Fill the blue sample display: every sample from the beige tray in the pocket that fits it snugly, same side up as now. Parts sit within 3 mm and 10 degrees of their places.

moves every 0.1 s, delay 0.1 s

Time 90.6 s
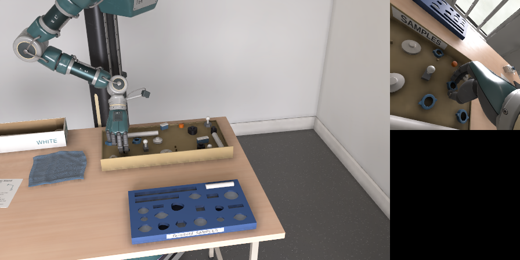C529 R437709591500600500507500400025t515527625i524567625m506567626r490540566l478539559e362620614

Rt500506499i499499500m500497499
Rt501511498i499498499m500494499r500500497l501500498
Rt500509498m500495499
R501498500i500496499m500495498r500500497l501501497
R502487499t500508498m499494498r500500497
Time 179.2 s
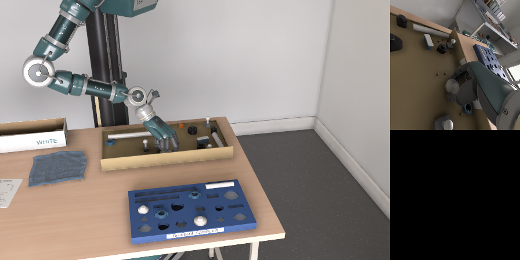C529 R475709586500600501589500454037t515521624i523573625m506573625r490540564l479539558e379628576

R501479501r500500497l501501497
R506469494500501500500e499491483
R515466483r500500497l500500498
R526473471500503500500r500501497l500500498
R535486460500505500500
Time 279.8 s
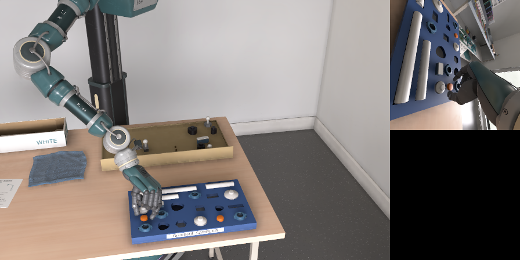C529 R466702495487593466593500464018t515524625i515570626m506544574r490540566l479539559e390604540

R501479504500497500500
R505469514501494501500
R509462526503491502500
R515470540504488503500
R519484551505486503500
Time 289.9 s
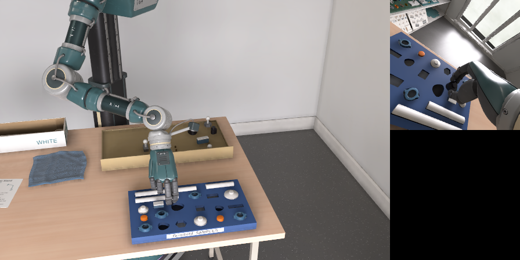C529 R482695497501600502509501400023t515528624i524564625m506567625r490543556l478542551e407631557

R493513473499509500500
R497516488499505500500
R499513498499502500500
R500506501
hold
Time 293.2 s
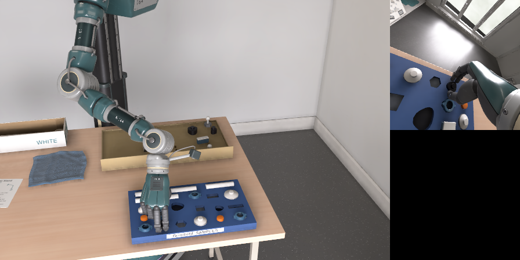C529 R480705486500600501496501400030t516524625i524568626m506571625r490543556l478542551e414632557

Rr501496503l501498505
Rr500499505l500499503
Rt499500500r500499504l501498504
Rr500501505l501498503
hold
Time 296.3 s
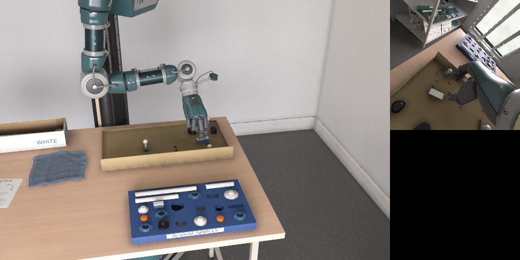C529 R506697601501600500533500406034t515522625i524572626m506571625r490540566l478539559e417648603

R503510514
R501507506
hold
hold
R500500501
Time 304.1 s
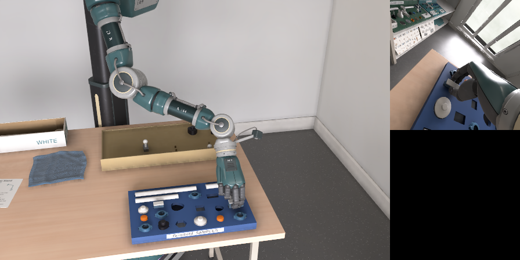C529 R531704508501600496518496402008t515535624i524558625m506558625r490542556l478542551e451633564

hold
Rt500505498i500497499m500497499
Rt500501500i500499500m500499500
Rt500499500i500501500m500501500
Rt500499500i500502500m500502500
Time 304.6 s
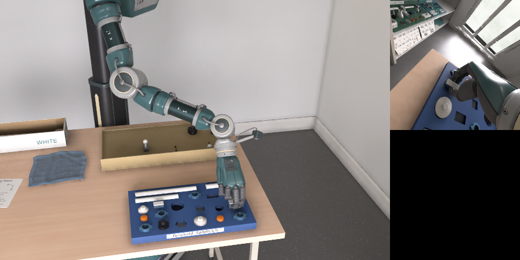C529 R531704508501600496518496402009t515534624i524558625m507558625r490542556l478542551e451633564

Rt500498500i500503500m500503500
Rt500498500i500503500m500503500
Rt500496500i500504500m500504500r500500503l500499501
Rr500499504l501498505
Rm500502500r501497505l500499504
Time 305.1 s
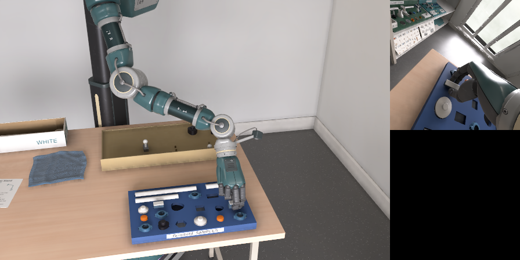C529 R531704508501600496518496402017t515530624i524563625m507563625r490542558l478541552e451633564

Ri500501500r500499505l500499503
Rr500500504l500500502
Rr500501503
Rr500500502l501500502
Rr500500502
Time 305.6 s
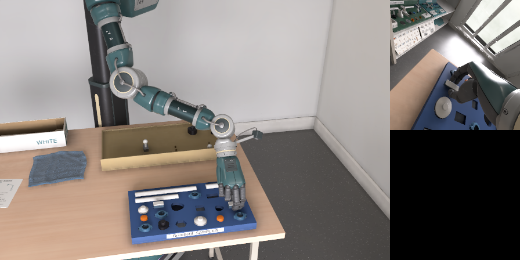C529 R531704508501600496518496402020t515529624i524564625m507564625r490540565l478540558e451633564

Rl500500502
R499492504500499500500t500495500i500506500m500506500
R498480508500498500500t500489500i500511500m500511500
R494475521500496500500t500489500i500511500m500511500l501499501
R488480541500492501500
R485488556500489501500e463512509
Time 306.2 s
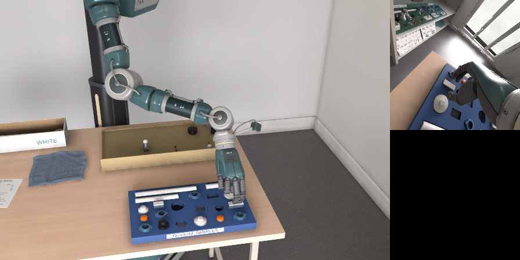C529 R529697514501600497522496403041t515519624i524575625m507575625r490541566l479539560e441637565

R484495562501488501500e464511510
R483499563501486501500e466509512
R483501563501485501500e467507513
R483501563501484501500e469505512
R483501563501483501500e471504510
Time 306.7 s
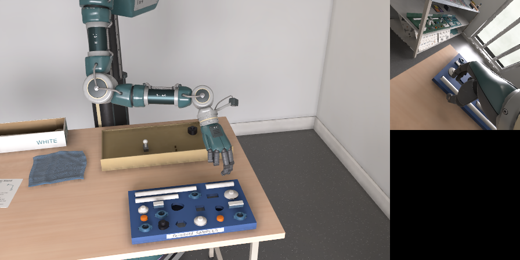C529 R520694546501600497546497411044t515517624i524577625m507576625r490541566l479539560e423641571

R484501563501482500500e473502510
R484501563501482500500e476501510
R483501563501483501500e479500510
R483500562501483501500e482501510
R484500562501484500500e484501511
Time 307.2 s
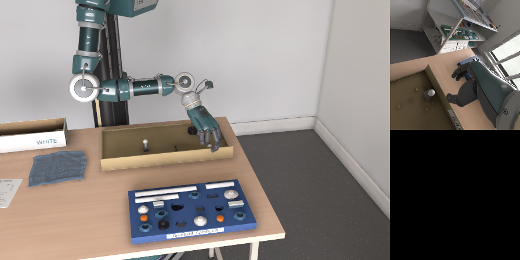C529 R511695579500600498572499430044t515517624i524577625m507576625r490541566l479539560e411642577

R484501562501484500500
R484501562501485501500
R483501560501487501500
R485502555501490500500
R488504547501492500500e495502515
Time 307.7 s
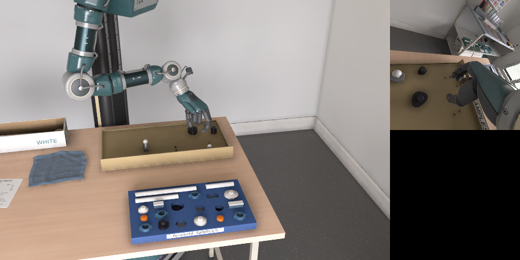C529 R502695612500600500588500452044t515517624i524577625m507576625r490541566l479539560e405644587

R491508535501494500500e498502511
R494512522501496500500e499501507
R497511512
hold
hold
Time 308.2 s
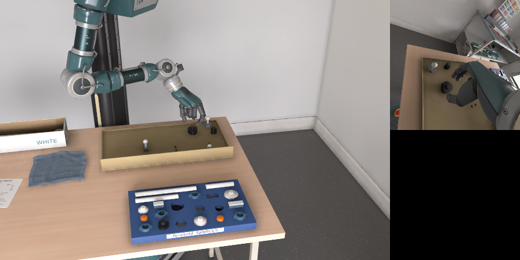C529 R498699625500600501591500459044t515517624i524577625m507576625r490541566l479539560e404644591

hold
hold
hold
R501501500
hold
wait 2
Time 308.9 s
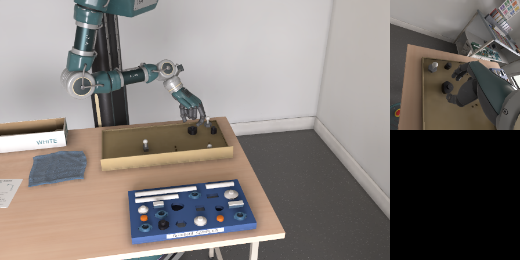C529 R498699625500600501591500459044t515517624i524577625m507576625r490541566l479539560e404644590

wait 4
R500507501
R500514501499501500500
R500517501
R500516501500501500500
R500511501
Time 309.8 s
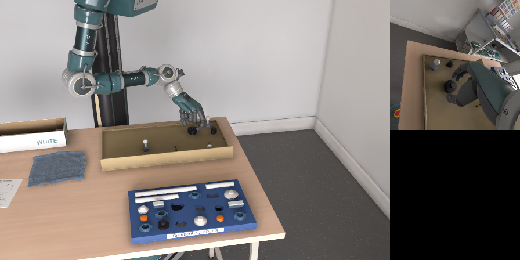C529 R498706625500600501591500458044t515517624i524577625m507576625r490541566l479539560e405645592

R500506501
hold
R500501501
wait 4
Rt500506500i500495500m500495500
hold
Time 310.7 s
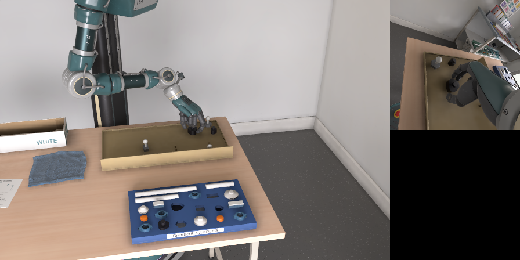C529 R498707625500600501591500458044t515517624i524576625m507576625r490541566l479539560e405645592

Ri500495500m500495500
Rt500504500i500495500m500495500
Rt500499500i500495500m500499500
Rt500502500i500499500m500499500
Rt501507498i499499499m500497498r500500499l500501499
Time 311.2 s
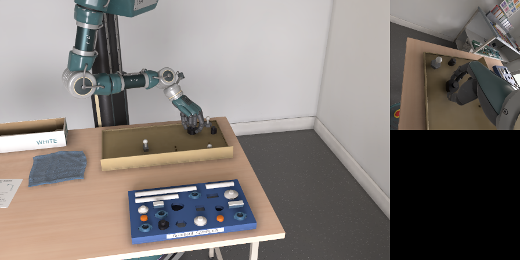C529 R498707625500600501591500458034t515521625i524570626m507571626r490541566l479539560e405645592

Rt501512498i499497499m499495498r500500497l500500497
R500493500t501509498i499497499m500496499l501500497
R500481499i500496499r500500497l501500497
R499473489500502500500r500500497l501501497e496497489
R497472472500503500500t500508499m500495499
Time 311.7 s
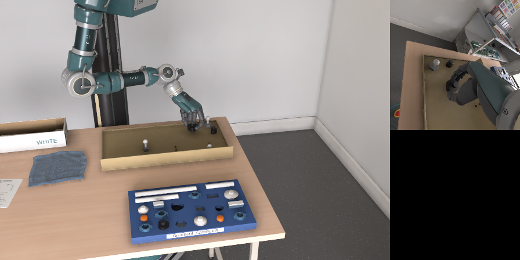C529 R498700623500600501590500457032t515523624i524570625m507571625r490540562l479539556e404644590

R496478456500504500500i499495499r500500497l500500498
R496488447500505500500t500509498l500500498
R495496444500505500500t500510498m499495498r500501497l500500498
R495499443500506500500l500501498e490483465
R495499443500507500500
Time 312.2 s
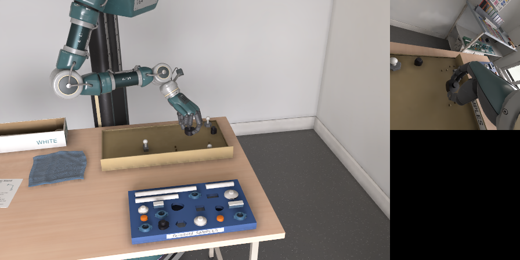C529 R495694595501600502586500449032t515523624i524570625m506570625r490541558l479540552e398637574

R495499443499507500500r499501498
R495499443499507501500l500501499
R495499443499507500500t501511498
R495499443500507500500r500502499e495479473
R494500443500507500500e496479474
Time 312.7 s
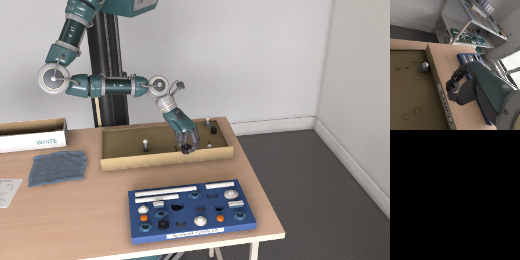C529 R493694564500600501579501438032t515523624i524570625m506570625r490542556l478542551e394627559

R495499442500507500500e497481478
R494499443500507500500e498482481
R494499444499507500500e500483482
R494499443499507500500
R494499444500506500500
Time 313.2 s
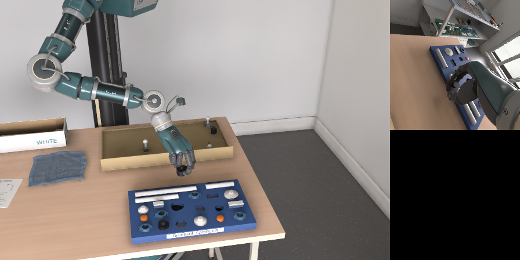C529 R490695532500600501570501429032t515523624i524570625m506570625r490543556l478542551e394618549

R495500446500505500500
R495505454499504500500
R496510463499503500500
R497514476499502500500
R499516490
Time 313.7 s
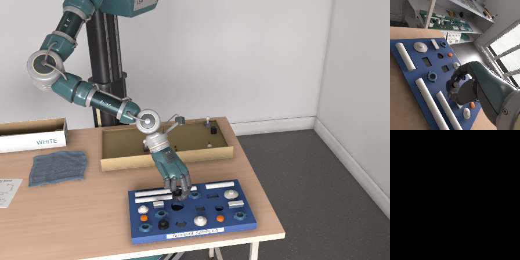C529 R488699509500600501565501424032t515523624i524570625m506570625r490543556l478542551e398616545

R499513499
Rt500511498
R500500501
hold
hold
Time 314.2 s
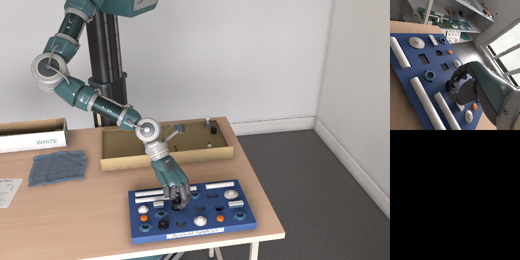C529 R488702508500600501565501424032t515523624i524570625m506570625r490543556l478542551e400618546

hold
hold
R499498502
hold
R499499502
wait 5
R500500501
R500501501500499500500
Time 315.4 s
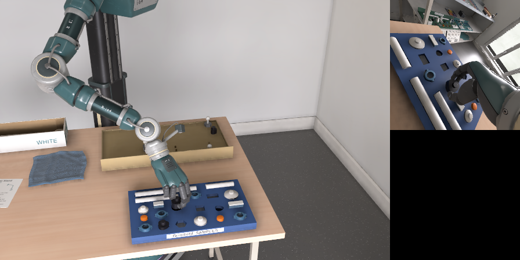C529 R488702508500600501565501424032t514523624i524570625m506570625r490543556l478542551e399618546

R500501501
R500501500500499500500
R500501500
R500501500
R500502500
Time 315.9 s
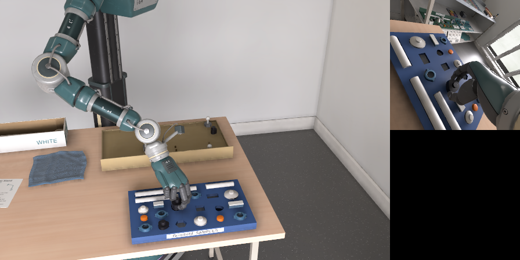C529 R488703508500600501566501425032t514523624i524570625m506570625r490543556l478542551e400618546

R500503501
hold
hold
hold
Rt500506499i500497500m500497500
Rt499500500i500499500m500499500
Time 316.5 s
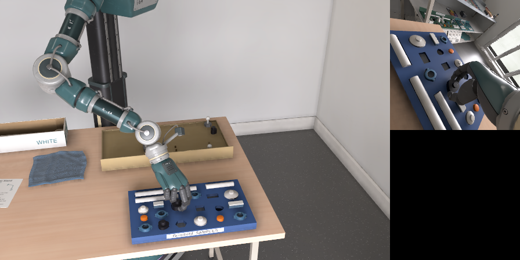C529 R488704508500600501566501425032t514523624i524570625m506570625r490543556l478542551e400619546

Rt500499500i500501500m500501500
Rt500498500i500502500m500502500
Rt500498500i500503500m500503500
Rt500498500i500503500m500503500
Rt501497500r500498502l500499501
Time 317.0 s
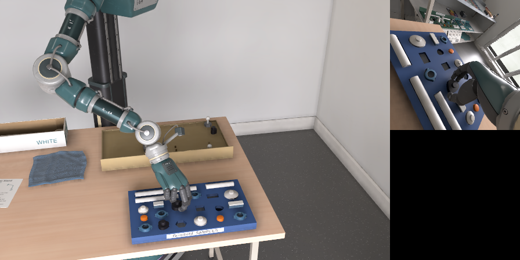C529 R488704508500600501566501425037t514521624i524573625m506573626r490543556l478542551e400619546

Rt501498500r500499503l500499503
Rr500498507l501497504
Rr500500505l501499505
Ri500501500r500499502
Rr500500502l500500503
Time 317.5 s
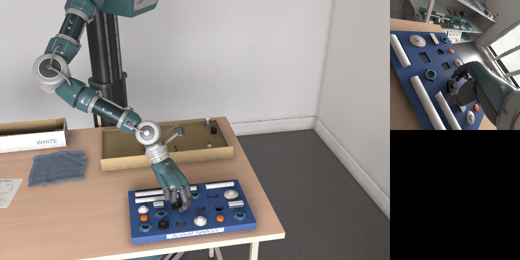C529 R488704508500600501566501425041t515518624i524574625m506575626r490541562l479539556e400619546

Rr500500502
Rr500500502l500500502
Rr500500502
R500492504
R501480508r500499501
R505475521500501500500r500499501
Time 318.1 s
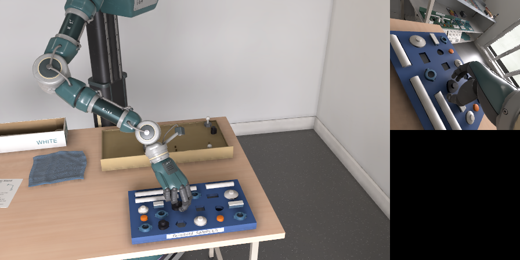C529 R489702509500600501566501425041t515518624i524575625m506575626r490541565l478539559e399617545

R510480541e495501503
R514488555500502500500
R516494560500502500500
R517499562500502500500
R517500562500502500500
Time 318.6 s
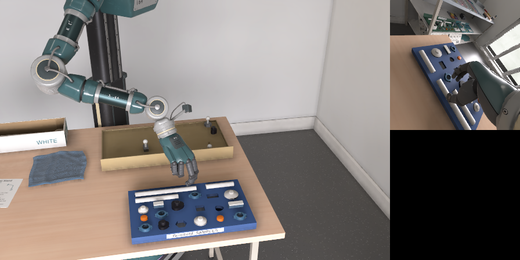C529 R495694533500600501564500423041t515518624i524575625m506575626r490540566l478539559e399625553

R516501563500502500500e514526527
R516500562500502500500e517525528
R517500561500503500500e519525531
R517500562500503500500e521524535
R517500562500502500500e522522537
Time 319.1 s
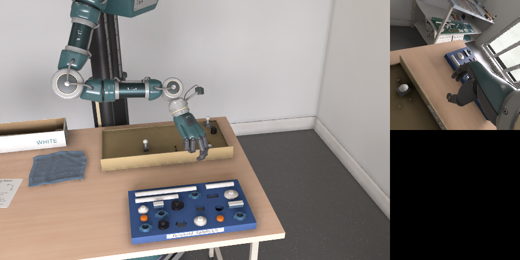C529 R503695566501600501560500420041t515518624i524575625m506575626r490540566l478539559e408639570

R516500562500502500500e523519538
R516501562500502500500e524517539
R516501562500502500500e525514540
R516500561500502500500e525511541
R516500559500502500500e525508540
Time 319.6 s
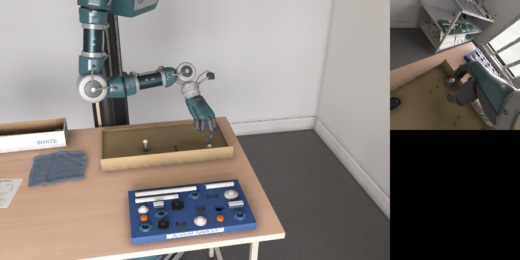C529 R512695599501600501556500417041t515518624i524575625m506575626r490540566l478539559e421647592

R514502554500502500500e523505537
R512505546e520502532
R509508535500501500500e515500524
R505511522
R502510511
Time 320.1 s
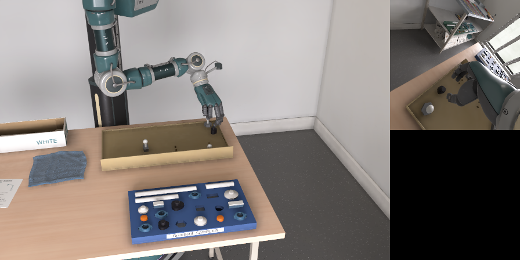C529 R519697623501600500554500416041t515518624i524575625m506575626r490540566l478539559e430649607

R500505504
hold
hold
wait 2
R500501500
hold
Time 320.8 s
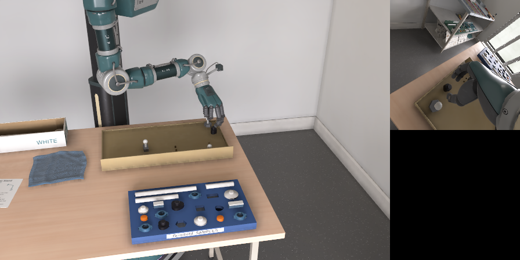C529 R519699625501600500554500416041t515518624i524575625m506575626r490540566l478539559e430649608

hold
hold
hold
R499500501
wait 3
R500507501t500505500i500495500m500495500
R499514501
R499516501500499500500t500505500i500495500
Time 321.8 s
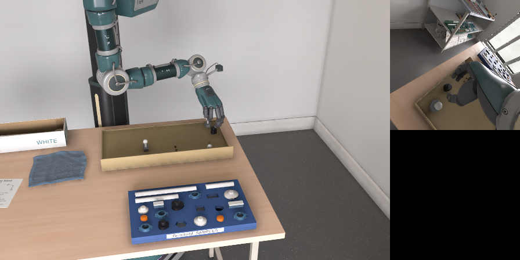C529 R519701625501600500554500416037t515521625i524573625m506572626r490540566l478539559e430649608

R500515501t500505499i500498500m500498499
R500511501t500501500m500499500
R500506501
hold
hold
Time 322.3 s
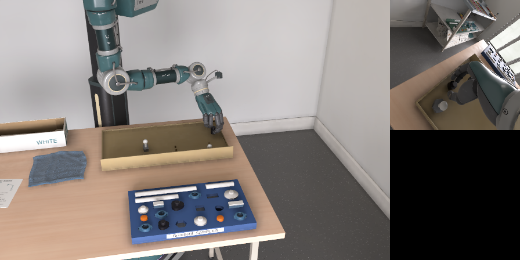C529 R519707625501600500555500416030t515524624i524570625m506569625r490540566l478539559e430649608

hold
Rt500505500i500495500m500495500
hold
Rt500505500i500495500m500494500
Rt500505500i500495500m500494500
Rt500502500i500495500m500494500
